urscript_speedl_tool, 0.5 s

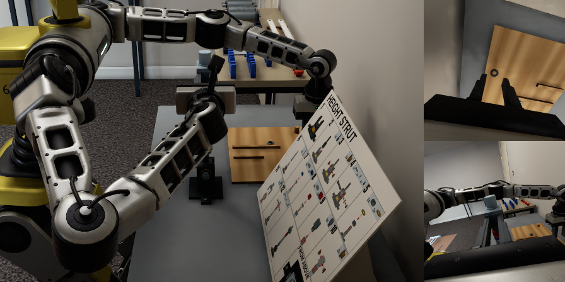R -15 378 995, -2 0 100, 100 0 2, 16. L 260 610 1164, 0 100 0, -100 0 -2, 34. Base. Camera 669, 0 46 89, 100 0 0

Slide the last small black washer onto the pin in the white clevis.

speedl(in_tool([0.000, 0.000, 0.000, 0.00, 0.00, 0.00]), a=5) # right
rq_move(254) # right
speedl(in_tool([0.000, 0.000, 0.062, -0.01, 0.01, 0.00]), a=5) # left
rq_move(192) # left
set_base([0.000, 0.000, 0.000])
